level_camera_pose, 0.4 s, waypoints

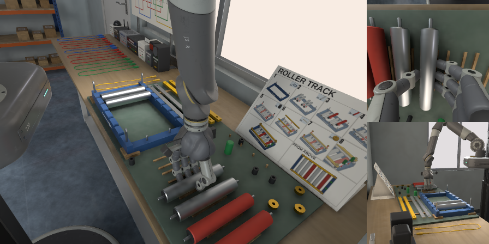R 71 500 420, 7 99 -11, -55 14 83, 32, tips 0 -29 175, 30 26 178, 0 26 178, -30 26 178. Base. Camera 1363, 5 58 81, 100 -8 0
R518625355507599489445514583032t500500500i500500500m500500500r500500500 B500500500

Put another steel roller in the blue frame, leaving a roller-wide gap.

R518622355507599489445514583017t500522492i500488496m500488496r500488496
